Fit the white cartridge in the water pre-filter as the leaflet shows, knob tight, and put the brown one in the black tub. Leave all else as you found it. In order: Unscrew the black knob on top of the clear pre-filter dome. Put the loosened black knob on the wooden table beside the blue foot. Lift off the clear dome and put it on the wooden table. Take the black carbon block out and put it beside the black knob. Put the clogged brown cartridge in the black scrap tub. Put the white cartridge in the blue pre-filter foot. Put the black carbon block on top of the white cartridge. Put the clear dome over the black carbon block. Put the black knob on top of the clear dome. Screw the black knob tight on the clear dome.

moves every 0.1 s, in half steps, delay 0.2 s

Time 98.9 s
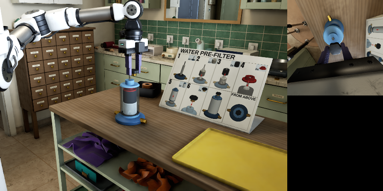C519 R491559489501600500568500574037e402514492

hold
hold
hold
hold
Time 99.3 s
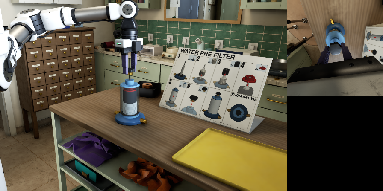C519 R488559491500600500562500579037e398513492

R502510501
R502518501
R502518501
R500514500
R501510498
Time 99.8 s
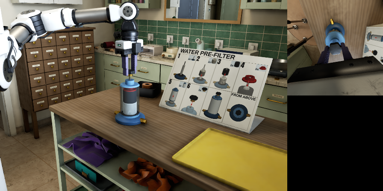C519 R488561491500600500562500579037e398514492

R500510500
hold
hold
R500504500500544500500
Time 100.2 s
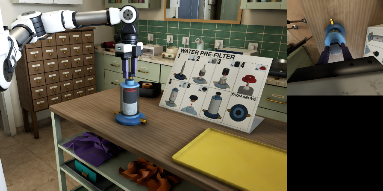C519 R488563491500600500562500579037e398515493

R500504500500590500500
R500504500500608500500
R500504500500608500500e505530507
R498504499500610500500
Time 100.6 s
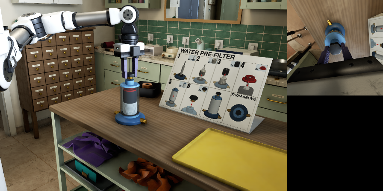C519 R488563491500600500583500556037e398517493

R498504499500610500500e496496499
R498504499500610500500
R497504500500610500500
R497504500500610500500
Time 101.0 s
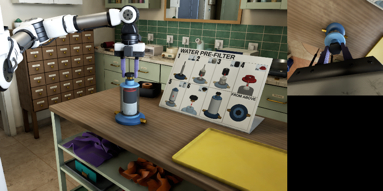C519 R488563491500600500598500479037e399520494

R497504500500610500500e498494499
R497504500500610500500e497488497
R497504500500610500500
R497504500499610502500
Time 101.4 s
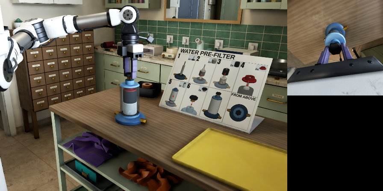C519 R488563491500600500552500415037e399520494

R497504500499610502500e498494499
R496504502500610500500
R496504502500610500500
R496504502499610502500
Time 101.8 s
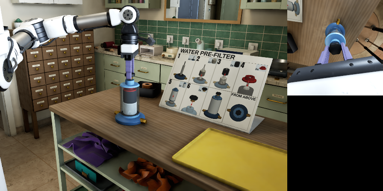C519 R488563491500600500475500403037e399520494

R496504502502610501500e497488497
R496504502502608501500e495482496
R497504503502608501500
R497504503500610500500
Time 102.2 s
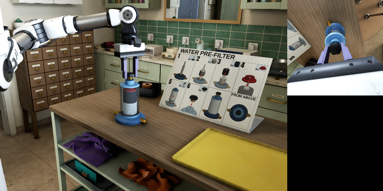C519 R488563491501600500413501451037e399521494

R497504503500610500500e498492499
R497504503500610500500
R497504503500610500500
R497504503500610500500
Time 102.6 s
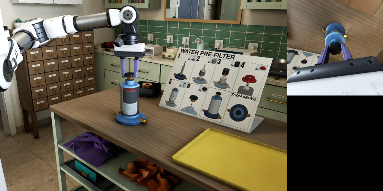C519 R488563491500600500404500529037e399520494

R499504502500602500519
R499504502500566500500
hold
hold
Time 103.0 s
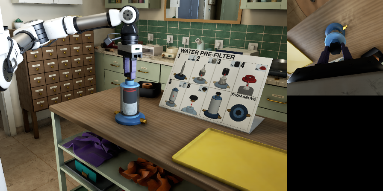C519 R488563491500600500453500588037e399523494

hold
R500500500
hold
hold
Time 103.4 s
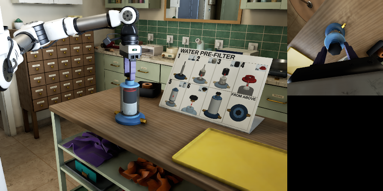C519 R488564491500600500463500593056e399524494

hold
R500500500500456500500
R500500500500412500500
R500500500500394500500
R500500500500392500500
R500500500500392500500
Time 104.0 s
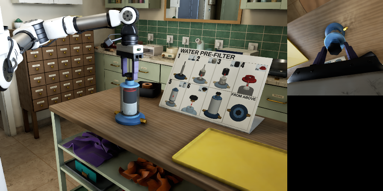C519 R488564491500600500428500570056e399522494

R500498500500392500500
R500500500500392500500e496468492
R500500500500392500500
R500498500500390500500
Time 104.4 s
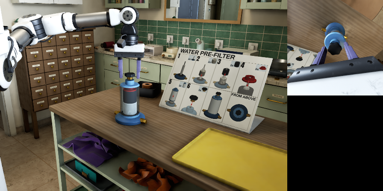C519 R488564491500600500400500497056e398518493

R500498500500390500500
R500500500500392500500
R500500500500392500500
R500500500500392500500e498480493
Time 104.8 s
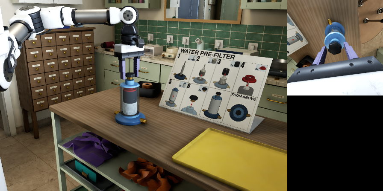C519 R488564491500600500433500425056e397511491

R500500500500392500500e499502502
R500500500500392500500
R500500500500392500500e500500500
R500498500500392500500e499506502
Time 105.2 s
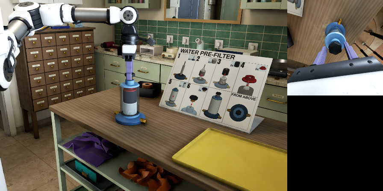C519 R488564491500600500508500400056e397507490

R500500500500392500500
R500500500502392501500e500502500
R500500500502392501500e499504502
R500500500500392500500e498498499
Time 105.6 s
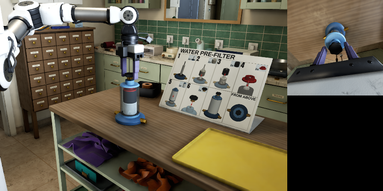C519 R488563491500600500577500436056e397507490

R500498500500392500500e499502502
R500500500500392500500
R500500500500392500500e500500500
R500500500500392500500e499506502
